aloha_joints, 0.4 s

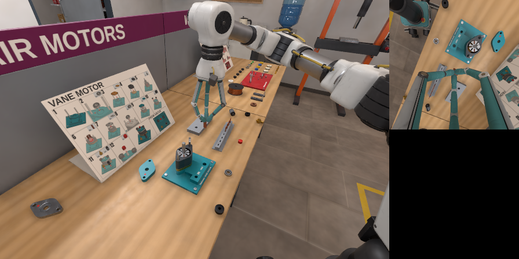R joints 101 73 -79 106 -83 107 -120, 443 -352 1030, -1 0 -100, 90 -44 0, 0, tips 0 -5 199, 7 3 199, -6 3 200. Torso joints 311. Base. Camera 463 168 1377, 3 -79 -61, -100 -6 4
[1.755, 1.282, -1.379, 1.851, -1.455, 1.861, -2.102, 0.00, 0.000, -0.005, 0.199, 0.007, 0.003, 0.199, -0.006, 0.003, 0.200, 0.311, 0.000, 0.000, 0.000]

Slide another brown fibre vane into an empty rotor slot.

[1.738, 1.079, -1.403, 1.763, -1.478, 1.815, -2.594, 0.00, 0.000, -0.001, 0.198, 0.000, 0.000, 0.197, 0.001, -0.001, 0.197, 0.310, 0.000, 0.000, 0.000]
